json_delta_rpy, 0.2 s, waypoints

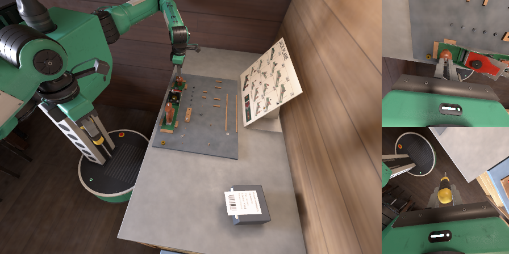R 375 -255 335, 0 1 -100, 94 -35 -1, 28. L 407 330 100, 0 0 -100, 17 -99 0, 10. Base. Camera 694 -435 716, -15 57 -81, 95 31 4

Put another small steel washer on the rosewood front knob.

{"right": {"position": {"x": 0.2, "y": 0.1, "z": 0.2}, "rotation": {"roll": 0.1, "pitch": 0.0, "yaw": 0.0}, "grip": 0.00}, "left": {"position": {"x": 0.1, "y": -0.4, "z": -4.4}, "grip": 0.05}, "base": {"forward": 0.1, "left": 0.0, "turn_left": 0.0}}
